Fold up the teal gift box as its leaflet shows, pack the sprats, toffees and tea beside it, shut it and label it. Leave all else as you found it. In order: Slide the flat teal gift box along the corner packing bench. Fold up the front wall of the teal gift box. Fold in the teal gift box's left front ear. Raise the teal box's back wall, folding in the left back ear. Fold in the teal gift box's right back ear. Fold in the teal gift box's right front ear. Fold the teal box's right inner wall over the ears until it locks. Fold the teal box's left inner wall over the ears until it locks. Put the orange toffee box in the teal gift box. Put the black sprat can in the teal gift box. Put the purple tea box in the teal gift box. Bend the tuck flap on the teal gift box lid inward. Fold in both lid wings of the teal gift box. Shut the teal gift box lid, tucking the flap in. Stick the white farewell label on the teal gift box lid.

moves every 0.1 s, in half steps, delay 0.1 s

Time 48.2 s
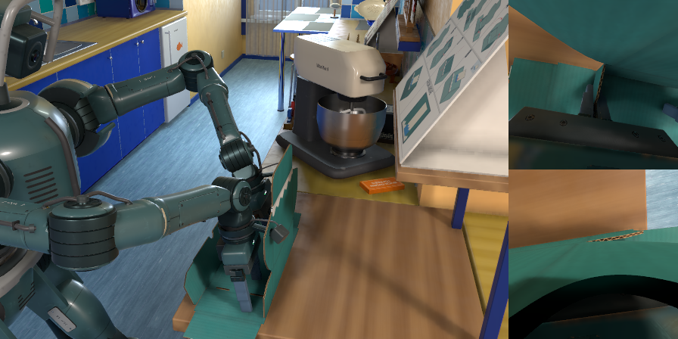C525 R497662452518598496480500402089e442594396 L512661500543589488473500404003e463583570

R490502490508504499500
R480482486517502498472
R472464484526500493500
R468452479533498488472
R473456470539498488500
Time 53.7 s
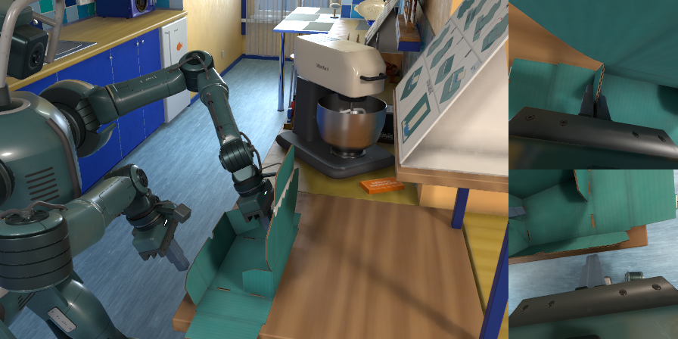C525 R465653461541590513483521404000e432589381 L512661500543589488473500404003e463582570

R541504503 L503538503499500492500
R530504501 L503536503497500485500
R518502500 L503536503495502481500
L502538501495502481500
R501504493500500503500 L500538503496502483500
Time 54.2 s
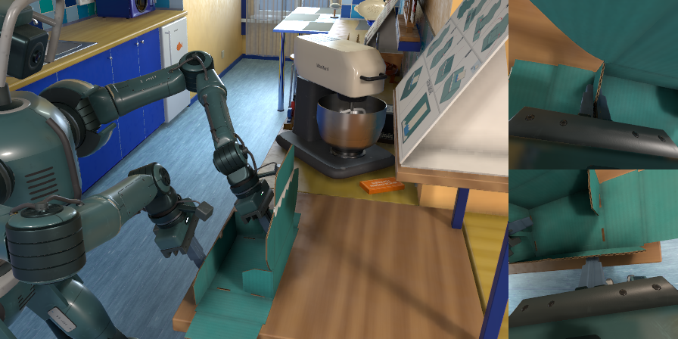C525 R473653463541590513483521404000e434589384 L513661500552584486473500404003e462583572

R493506484502500507500 L500538503496502486500
R481510466505498512500 L499538504497502487500
R471514450509498518500
R480516437509500518500
R498516433506500515500
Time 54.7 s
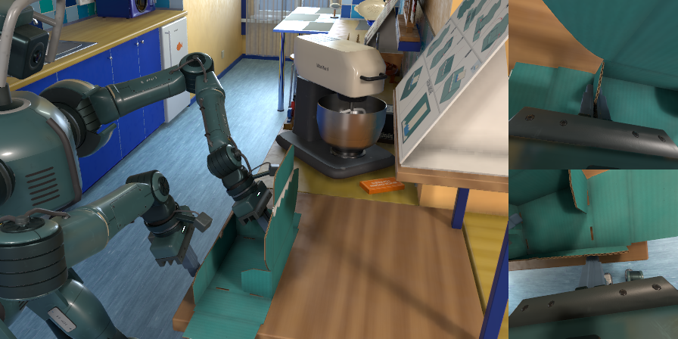C525 R469655456533593517482523404000e428591376 L513661500557580483472500404003e462584573

R528512453502500510500
R554506475501500506500
R567502501501500506500
R567502519501500506500
R555502540499500507500e551494555
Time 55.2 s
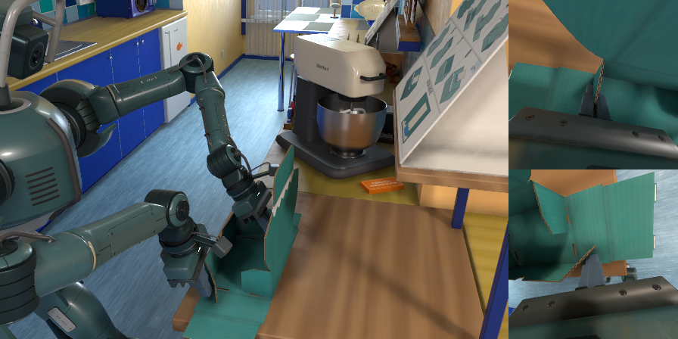C525 R477657446525595520480525405000e425594372 L513661500557580484472500404003e462584573

R539502556498502512500
R518500567499502514500
R501502568501500514500
R490502556501500511500
R485502540501500508500
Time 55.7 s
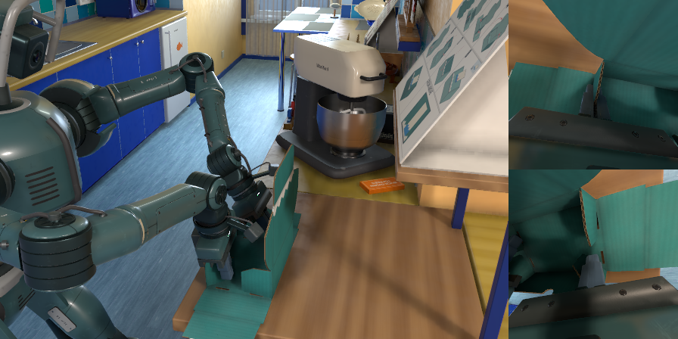C525 R485657460514597519477522405000e437594387 L513661500557580483472500404003e462584573

R492500519499500504500
R503502500500500500500
R516502472499500494500
R520502444500500490500
R513492422501500483500
